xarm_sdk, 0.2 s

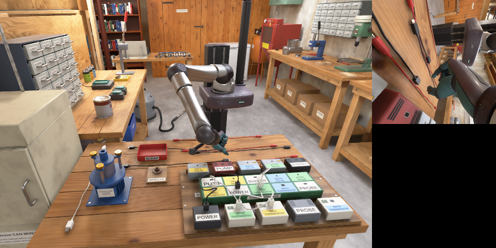R 427 -93 67, 2 67 -74, -100 3 0, 14, tips 15 26 125, 15 68 125, 6 43 74, -10 40 66, -21 39 60. Base. Camera 1284 -422 670, -88 14 -45, 16 99 -1
arm.set_servo_cartesian([426.8, -93.4, 67.1, 179.9, 41.8, -91.8])
arm.set_gripper_position(127)
arm.move_thumb(15.1, 26.2, 124.5)
arm.move_index(15.5, 67.9, 125.5)
arm.move_middle(6.1, 43.1, 74.1)
arm.move_ring(-9.7, 40.5, 65.6)
arm.move_little(-21.4, 39.1, 59.8)
base.move(0.0, 0.0, 0.0)

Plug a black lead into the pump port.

arm.set_servo_cartesian([426.6, -92.7, 57.9, 179.9, 41.8, -91.8])
arm.move_thumb(14.9, 26.1, 124.5)
arm.move_index(15.4, 67.5, 125.4)
arm.move_middle(6.1, 43.2, 74.3)
arm.move_ring(-9.7, 40.5, 65.7)
arm.move_little(-20.8, 39.2, 59.2)
base.move(0.1, -0.1, 0.0)
